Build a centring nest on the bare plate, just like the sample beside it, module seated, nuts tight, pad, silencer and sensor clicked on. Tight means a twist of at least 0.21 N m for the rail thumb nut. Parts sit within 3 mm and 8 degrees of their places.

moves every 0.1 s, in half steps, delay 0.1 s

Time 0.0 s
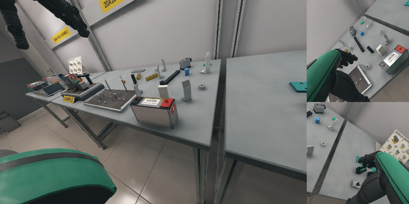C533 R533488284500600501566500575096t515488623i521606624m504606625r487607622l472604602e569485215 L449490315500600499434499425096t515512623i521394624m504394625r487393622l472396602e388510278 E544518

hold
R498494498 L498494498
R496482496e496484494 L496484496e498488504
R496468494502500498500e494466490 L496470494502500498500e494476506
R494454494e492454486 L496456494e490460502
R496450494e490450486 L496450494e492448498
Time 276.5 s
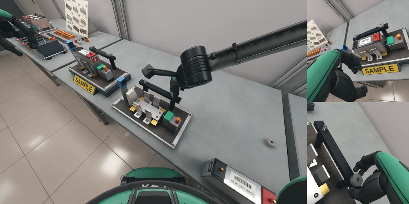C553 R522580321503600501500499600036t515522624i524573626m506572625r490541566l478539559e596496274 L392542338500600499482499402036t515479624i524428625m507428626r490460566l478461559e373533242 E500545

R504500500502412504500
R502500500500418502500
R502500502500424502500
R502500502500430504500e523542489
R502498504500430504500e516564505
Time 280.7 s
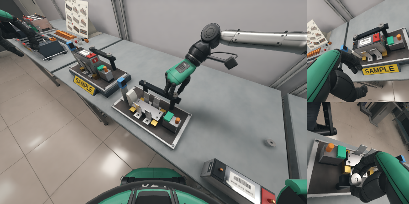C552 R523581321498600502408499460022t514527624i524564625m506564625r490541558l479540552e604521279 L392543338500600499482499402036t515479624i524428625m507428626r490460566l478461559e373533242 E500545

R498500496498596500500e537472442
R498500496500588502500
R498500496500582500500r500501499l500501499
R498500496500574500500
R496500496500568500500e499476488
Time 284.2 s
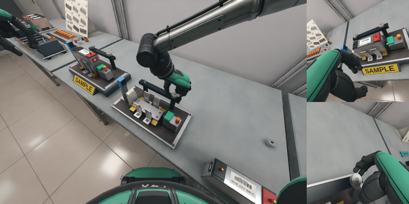C553 R522580321502600498595499532036t515521624i524572625m506572626r490542559l478540554e568496288 L392542338500600499482499402036t515479624i524428625m507428626r490460566l478461559e373533242 E500545

R500500498500394500500
R500500498500394502500r500499504l500499504e578490458
R500500498500394504500
R500498498500394504500r500500501e597514445
R500500498500394504500e613552444
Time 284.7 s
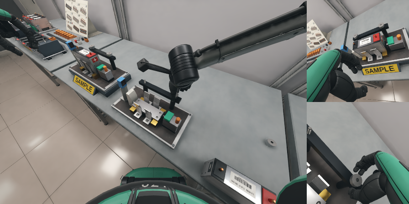C553 R522580321503600500524499597037t515521624i524572626m506573626r490540565l479539559e587493279 L392542338500600499482499402036t515479624i524428625m507428626r490460566l478461559e373533242 E500545

R502500498502396504500e613582444
R504502500502404504500
R504500500500412502500
R502500500500418502500
R500498502500424504500
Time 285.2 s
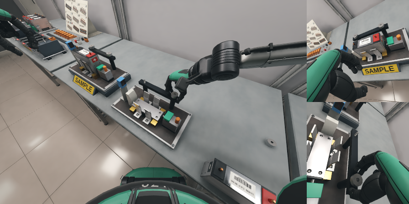C553 R522580320503600503444499583037t515521624i524572626m506573626r490540566l478539559e610507267 L392542338499600499482499402036t515479624i524428625m507428626r490460566l478461559e373533242 E500545

R502500504500430504500e520552497
R502500504500428504500e516570509
R504502502500424502500e507574520 Le500498500
R504500500500418502500
R502502500498408502500
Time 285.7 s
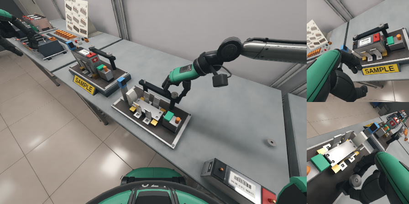C553 R522580320500600504402499519037t515521624i524572626m506573626r490540566l478539559e615521267 L392542338499600499482499402036t515479624i524428625m507428626r490460566l478461559e373533242 E500545

R500498502500400502500
R498500502500394502500
R500500500500392500500e431508571
R500500500500392500500 Le502504504
R500498502500394498500
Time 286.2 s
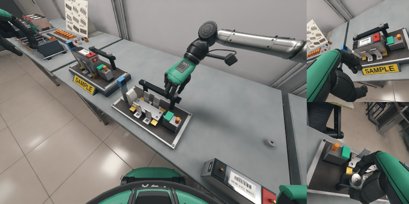C553 R523581320496600501428498431037t515521624i524572626m506573626r490540566l478539559e603528281 L392542338499600499482499402036t515479624i524428625m507428626r490460566l478461559e373533242 E500545

R498500502500394498500e415490556
R498500502500394498500
R500500502502394498500e422482538
R500500500502398498500e429458525
R500496500502434496500
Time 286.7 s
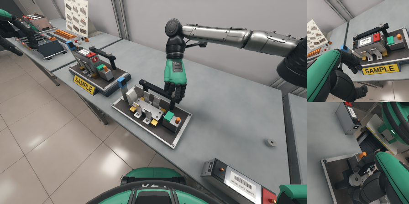C553 R522581320496600498518499402037t515521624i524572626m506573626r490540566l478539559e582526294 L392542338499600499482499402036t515479624i524428625m507428626r490460566l478461559e373534242 E500545

R500496500500474496500
Re490492502
hold
R502500500
Rt500503500i500497500m500497500
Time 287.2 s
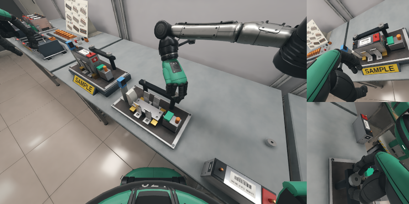C553 R522580321498600497538498408037t515521624i524572626m506573626r490540566l478539559e575521295 L392542338499600499482499402036t515479624i524428625m507428626r490460566l478461559e373534242 E500545

Rt500505500i500495500m500494500
Rt500505500i500495500
Rt500505500i500494500m500494500
Rt500504500
Rt501502499i500499499m500498499
Rt501508498i499497499m500496498r500500498l500500499
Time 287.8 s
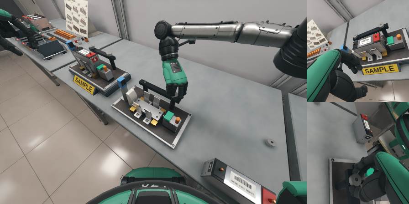C553 R522580321498600497538498408025t515526624i524566625m506566626r490540566l478539559e575521295 L392542338499600499482499402036t515479624i524428625m507428626r490460566l478461559e373534242 E500545

Rt501515496i499494498m499493497r500500497l501500497
R500498500500506500500t501516496i499492498m499492497
R500498500500540500500t501516496i499492498m500491497r500500497l501501497
R500500498500582500500i499492498r500500497l501501497e547504482
R500500498500604500500
R500498498500608500500r500500497l500500498e576502462
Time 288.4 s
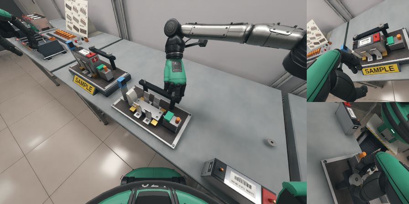C553 R522581321498600498508498400022t515528624i524565625m507565625r491540561l479540555e580521294 L392542338500600499482499402036t515479624i524428625m507428626r490460566l478461559e374534242 E500545

R500500498500608500500
R500500498498608500500r499501497l500500498e583498442
R500498498498608500500
R500500498500608500500t502515496i499494498m499492497l500501498e571484431
R498500498500608500500t502514496r500501499
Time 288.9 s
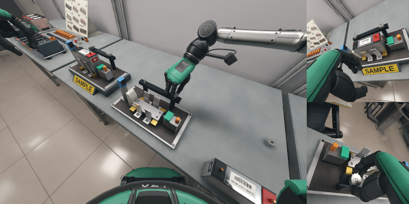C553 R523581320498600501419499441022t514528624i524564625m507565625r490541558l479540552e601521281 L392542338500600499482499402036t515479624i524428625m507428626r490460566l478461559e373534242 E500545

R498500498500608500500m499493497l500501499
R498500498500596500500i499495499r500501499l500501499e533470444
R498500498500582500500t503516496i499495499r500501499e512448459
R498500498500574500500t504517495i499494498m500492497r500501499
R498500498500570498500e499462482
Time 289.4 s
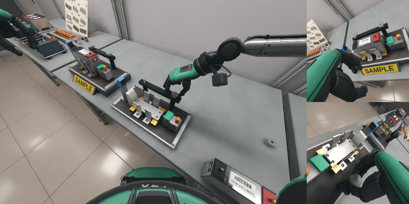C553 R523580320500600502407499536022t514527624i524563625m506565625r490542556l478542551e613513266 L392542338499600499482499402036t515479624i524428625m507428626r490460566l478461559e373534242 E500545

R498500498500566498500e498490496
R498500498500566498500e500510506
R500502498500576496500t505517495e495524522
R500500500500590496500e480518541
R498500500502576496500
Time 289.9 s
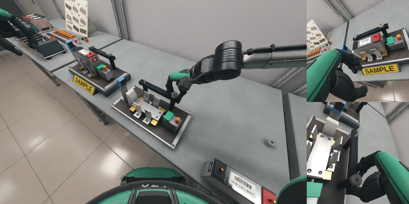C553 R522580320501600502450499586021t513529624i524564625m507566625r490543556l478542551e613511266 L392542338499600499482499402036t515479624i524428625m507428626r490460566l478461559e373534242 E500545

R498500500502538498500
hold
hold
Rt506520494i498492498m499488496l500500501
Rt507532486i497485495m499482492r500500501
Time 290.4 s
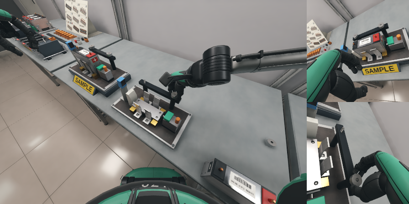C553 R522580321501600502473498596021t513529624i524563624m507566625r490543556l478542551e609511271 L392542338499600499482499402036t515479624i524428625m507428626r490460566l478461559e373534242 E500545

R500500500500506498500t508538482i497482494m499479490
R500500500500538498500t508539481i497482493m499478490
R500500500498572496500r499501499
R498498502498588496500t507538482e423476564
R500498502500590496500t507537483m498478490
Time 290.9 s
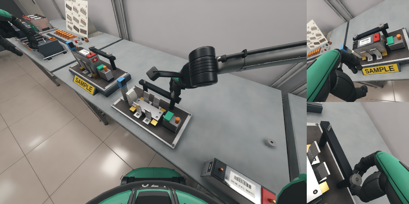C553 R522580321502600501508499600020t514530624i524563625m507566625r490543556l478542551e603510277 L392542338499600499482499402036t515479624i524428625m507428626r490460566l478461559e373534242 E500545

R500498502500592496500t508535484i497484494m498479490e417484554
R500498500500586498500t510533486i497486495m498480491l501500499
R502498498500554498500t511531487i497488496m497481492
R502498498t513530488i497489496
Rt514528489
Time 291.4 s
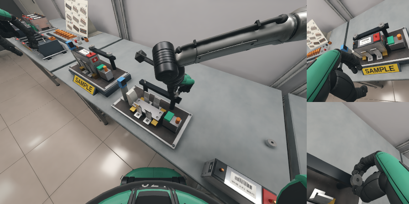C553 R522580321503600500566498575019t509530623i525561624m507567626r489543556l478542551e585507288 L392542338499600499482499402036t515479624i524428625m507428626r490460566l478461559e374534242 E500545

Rm500482492
R504498498500508500500t514527490m501483493
R504498500500546500500e469498514
R502498500498578498500e435476517
R502498498498560498500t514527489
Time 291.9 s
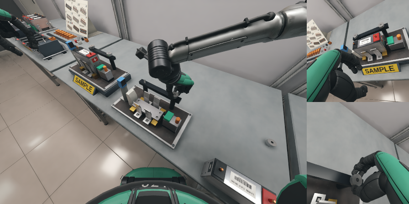C553 R521580321502600499581499558019t511530623i525562624m507566626r489543556l478542551e581507289 L392542338499600499482499402036t515479624i524428625m507428626r490460566l478461559e373534242 E500545

R502498496500526500500t515527490m499482492
R504498496
R504498496500502500500t516528489m498480491
R502498496500508500500e490490498
R504498496498546500500t517529488e464476500
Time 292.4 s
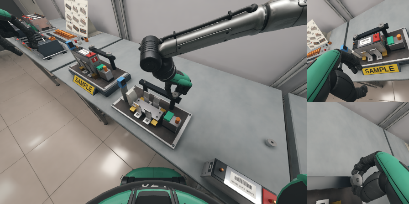C553 R521580321502600499591498542020t510530623i526562625m506566626r489543556l478542551e575504290 L392542338499600499482499402036t515479624i524428625m507428626r490460566l478461559e373534242 E500545

R504498496498580500500e446474503
R500498500500562500500t518530488i496486495m500483492
Rt517531487i496483494m500486493
R500498504500506500500t517530487m501488494
Rt507528488m501487494
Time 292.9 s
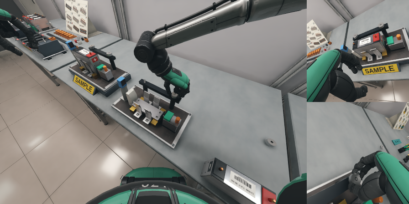C553 R522580320502600497600498504018t521530624i525565625m505562624r489543556l478542551e567500290 L392542338499600499482499402036t515479624i524428625m507428626r490460566l478461559e373534242 E500545

Rt505528488i495482494
Rt505533485i495479492m500483492
Rt505536482i495477491m500481491
R500498502500506500500t505537482
R500498504500530500500
R500500504500556500500t504538481m499481490e478494501
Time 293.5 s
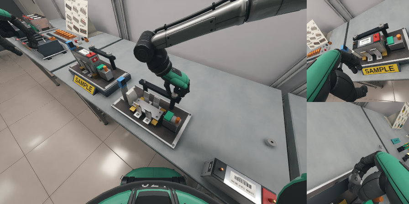C553 R522580320502600497600498502019t521530624i525565625m506563625r489543556l478542551e567500291 L392542338499600499482499402036t515479624i524428625m507428626r490460566l478461559e373534243 E500545

R500500502500564500500e441450483
R500498500500544500500e445448479
R500498502502520500500
hold
hold
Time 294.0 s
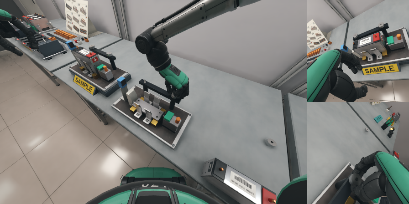C553 R522580321501600497593498464020t513530624i524564625m507565625r489543556l478542551e558494288 L392542338499600499482499402036t515479624i524428625m507428626r490460566l478461559e374534243 E500545

R500498500t511532486i497482493m498483492
Rt505513496i499493498m499493497
Rt500499500i500501500m501500500
Rt500499500i500501500m501501500
Rt501499500i500502500m501502500
Rt501499500i500502500m500502500
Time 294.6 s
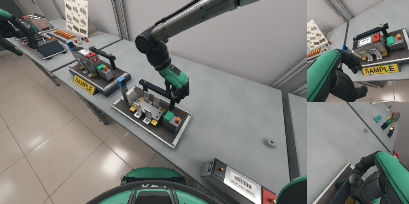C553 R522580321501600497593498463025t512527624i524567626m507567625r489543556l478542551e558494288 L392542338499600499482499402036t515479624i524428625m507428626r490460566l478461559e373534242 E500545

Rt501495500i500505500m500505500r500499501l500500501
Rt502489500i500510500m500511500r500498504l500499503
Rt502491500i500507500m499508500r500499503l501497504
Rt502495500m499503500r500499506l500499504
R500498500t501500500l500499502
R500486500r500500502l500500502
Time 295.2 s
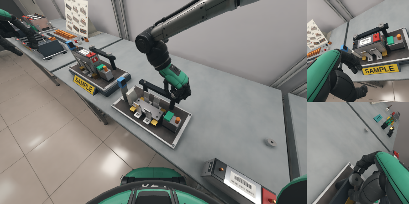C553 R522580321501600497593498463044t515518624i524576626m506576625r490541560l478539555e558494288 L392542338499600499482499402036t515479624i524428625m507428626r490460566l478461559e373534242 E500545

R500470498r500500502l501500502
R500458498r500500502
R500454498l501500502e501478484
R500460500r500500502e501480486
R500468500l500500502e502486490
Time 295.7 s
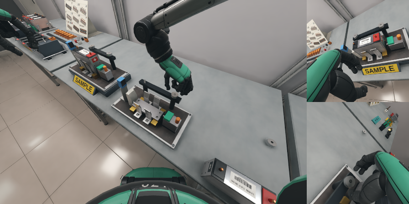C553 R522572321501600497593498463042t515518624i524576626m506575625r490541564l479539558e559490285 L392542338499600499482499402036t515479624i524428625m507428626r490460566l478461559e373534242 E500545

R500480500r500499501
hold
hold
hold
B497501500
B490507500
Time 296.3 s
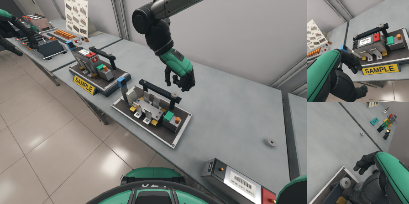C553 R522568321501600497593498463042t515518624i524576626m506575625r490540566l478539559e559488284 L392542338499600499482499402036t515479624i524428625m507428626r490460566l478461559e373534242 E500545

B481513500
B476516500
B478515500
B486510500
B495503497
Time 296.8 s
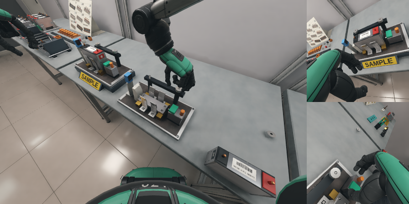C552 R522568321501600497593498463042t515518624i524576626m506575625r490540566l478539559e559489283 L392542338500600499482499402036t515479624i524428625m507428626r490460566l478461559e373534242 E500545

R511506512498500502500 B500500487
B501500474
B500500462
B499500451
B499500441
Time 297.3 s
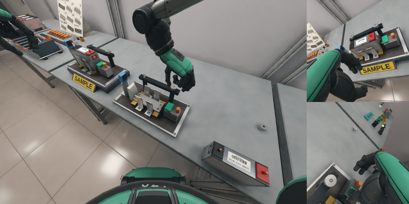C553 R522568320501600497593498463042t515518624i524576626m506575625r490540566l478539559e559488283 L392542338499600499482499402036t515479624i524428625m507428626r490460566l478461559e373534242 E500545

B500500433
B501500428
B501500426
B500500426
B500501428
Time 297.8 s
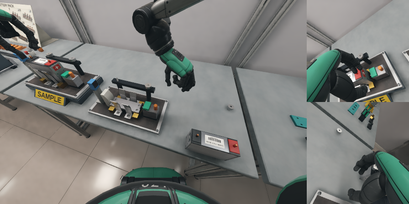C553 R522568320501600497593498463042t515518624i524576626m506575625r490540566l478539559e559488283 L392542338499600499482499402036t515479624i524428625m507428626r490460566l478461559e373534242 E500545

B500501433
B500500441
B500500452
B500500463
B500500476
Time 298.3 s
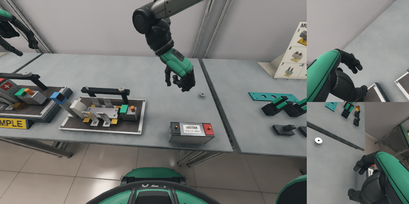C553 R522568321500600497593499463042t515518624i524576626m506575625r490540566l478539559e559488284 L392542338499600499482499402036t515479624i524428625m507428626r490460566l478461559e373534242 E500545

B500500489
hold
hold
hold
hold
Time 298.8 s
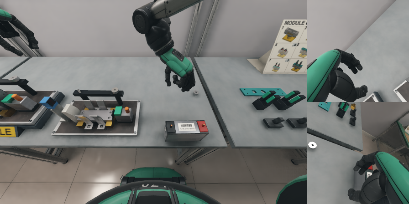C553 R522568321501600497593498463042t515518624i524576626m506575625r490540566l478539559e559488284 L392542338499600499482499402036t515479624i524428625m507428626r490460566l478461559e374534242 E500545

R516494501500490500500 L522506499500502500500t500502500i500497500m500497500
R534490504500478500500 L546514500500504500500t500505500i500495500m500495500
R550486506500466502500 L572522501500506500500
R562482507500458502500 L590526502500508500500
R570480509500452500500 L600530501500510500500
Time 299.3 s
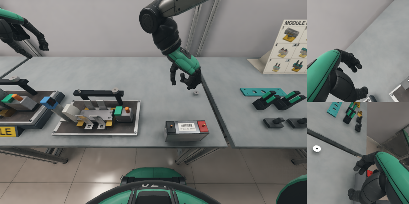C553 R529566322501600497597499478042t515518624i524576626m506575625r490540566l478539559e566486282 L401545339500600499479499402044t515483624i524424625m507423626r490460566l478461559e374535244 E500545

R577478510500448500500e570482455 L606532501500510500500
R579478512500446502500e582492450 L606534501500510500500
R577476510500446502500e598516453 L608534499500510500500
R577478510500448500500e608540455 L608534501500508500500
R579478510502448500500e608556451 L608534501500508500500
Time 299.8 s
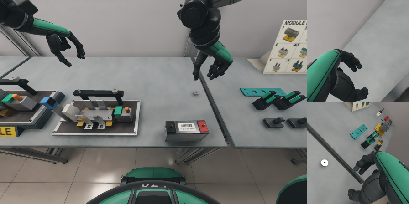C553 R549560326501600497597500526042t515518624i524576626m506575625r490540566l478539559e588485271 L429554340499600499470499404046t515484624i524423625m507423626r490460566l478461559e378541254 E500545

R579478512502446500500e603566443 L608534501500510500500
R577478512502446500500e593574437 L606534501502510498500
R577480510500446500500e581578434 L606534501502510498500
R577478510500446500500e569580431 L606534501500510500500
R577476512502446500500e555576431 L606534501500510500500
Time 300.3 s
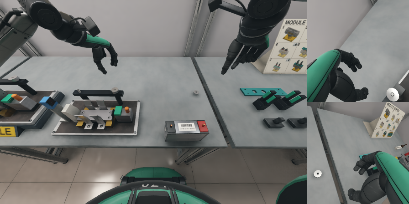C553 R570553330502600498572500569042t515518624i524576626m506575625r490540566l478539559e615503256 L458564341499600499462499407046t515484624i524423625m507423626r490460566l478461559e388549270 E500545

R577478512502446502500e543574434 L608536501500510500500
R577476510502446502500e529564443 L606532501502510500500
R577476510502446500500 L606534499502510500500
R577474512500446500500 L606534501500508498500
R577476512500448500500 L606534501500508498500e574510534
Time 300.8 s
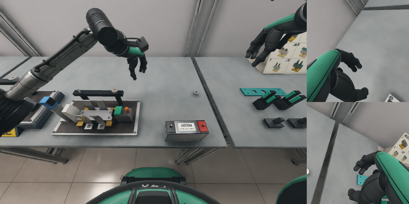C553 R591547334502600499530501595042t515518624i524576626m506575625r490540566l478539559e626521240 L487573343499600499454499411046t515484624i524423625m507423626r490460566l478461559e406554284 E500545

R571478511502452500500 L606534501502510500500
R561480509504458500500 L606534501502510500500
R546484508502468500500 L606534501502510498500
R534490504500476500500 L606534501502510498500
R516494503500486500500 L606534501500510498500
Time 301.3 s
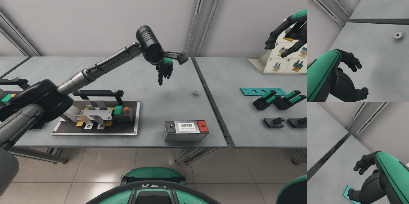C553 R609542338502600499489501599042t515518624i524576626m506575625r490540566l478539559e627524237 L517582344499600499446499416046t515484624i524423625m507423626r490460566l478461559e427557293 E500545

L606534501500510498500
L606534501502508500500e590494498
R500500498 L604532501502508500500e588478498
L598530501502508498500e580462498
L586528502502508498500e572454497
